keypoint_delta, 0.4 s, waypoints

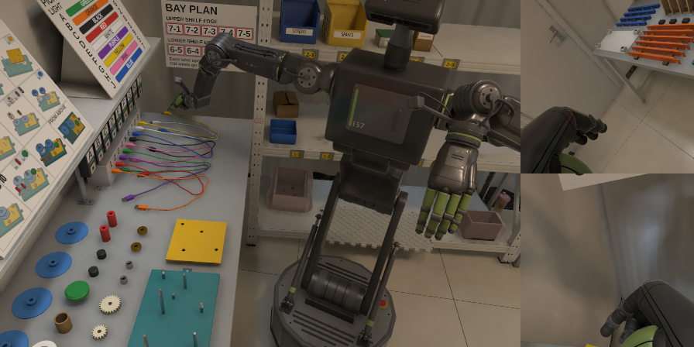R -326 842 1572, -73 66 16, 15 -7 99, 11, tips 15 28 125, 15 65 126, 7 44 74, -10 40 66, -21 39 59. L 354 516 598, 0 100 0, 44 0 90, 96, tips 15 12 123, 21 -106 124, 4 -106 125, -13 -107 122, -28 -104 102. Base. Camera 889, 3 60 80, 100 -6 0

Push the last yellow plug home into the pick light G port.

R480517507506508501509507510t500500500i499501500m499500500r500500500l499500500 L499500500500501499500500499 B500500501
